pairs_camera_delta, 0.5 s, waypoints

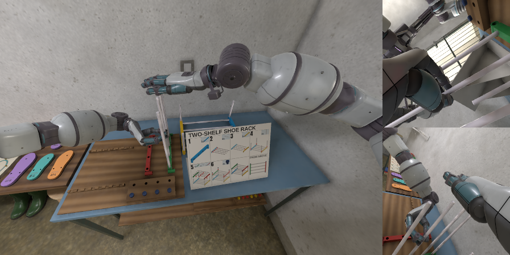R -71 -81 498, -33 57 75, -84 -54 4, 35, tips 73 128 92, 37 177 119, 6 190 125. L -137 31 655, 98 -14 13, -19 -68 71, 7, tips 21 -44 153, 30 -71 155, 6 -71 154. Base. Head -7 44. Camera 688, 0 -72 -69

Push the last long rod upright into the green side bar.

R: position x=-90 y=-6 z=+52 rotation rx=+2.7 ry=-3.8 rz=+3.9 grip=-1 thumb thumb_x=+0 thumb_y=+0 thumb_z=+0 index index_x=+0 index_y=+0 index_z=+0 | L: position x=+0 y=+3 z=+2 grip=-7 thumb thumb_x=+2 thumb_y=-16 thumb_z=-5 index index_x=-1 index_y=+10 index_z=-4 middle middle_x=+0 middle_y=+6 middle_z=-2 | base forward=+0 left=+0 turn_left=+0.0
